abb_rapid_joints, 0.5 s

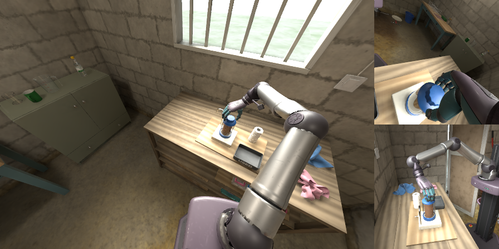R joints 26 59 38 54 3 84 -105, 632 1 212, 0 -1 -100, -22 98 -1, 65, tips 15 7 124, 21 88 126, 3 86 126, -12 79 122, -28 83 110. Torso joints 733. Base. Camera 21 168 796, 65 13 -75, 20 -98 0
MoveAbsJ [26.2,59.4,38.3,53.7,3.1,83.5,-104.8], vmax, fine, tool0;
g_MoveTo 64.8;
Set_thumb [15.4,7.3,124.4];
Set_index [20.9,88.1,125.8];
Set_middle [3.4,86.1,125.8];
Set_ring [-12.5,79.0,122.0];
Set_little [-27.5,83.3,109.8];
Set_torso [732.6];
Set_base [0.0,0.0,0.0];

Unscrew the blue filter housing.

MoveAbsJ [28.2,37.8,27.3,88.4,19.3,32.1,-61.9], vmax, fine, tool0;
g_MoveTo 64.7;
Set_thumb [15.3,6.4,124.4];
Set_index [20.9,86.0,125.7];
Set_middle [4.3,86.9,125.8];
Set_ring [-12.5,86.1,121.9];
Set_little [-27.3,88.4,109.6];
Set_base [0.0,0.1,0.0];
